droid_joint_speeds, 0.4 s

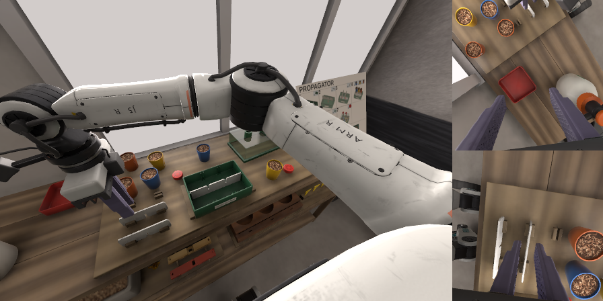R joints 101 -10 -93 70 -78 90 -13, 418 121 889, -1 -1 -100, 100 5 -1, 22. L joints 137 25 -131 51 -48 104 -99, 537 298 1118, 0 0 -100, -91 41 0, 70. Torso joints 268. Base. Camera 147 -33 1244, 69 -30 -66, -39 -92 0

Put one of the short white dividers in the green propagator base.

[-0.05, 0.00, -0.04, 0.00, -0.03, -0.04, 0.00, 0.83, 0.00, 0.00, 0.00, -0.01, 0.00, 0.00, 0.00, 0.46, 0.000, 0.000, 0.000, 0.000]
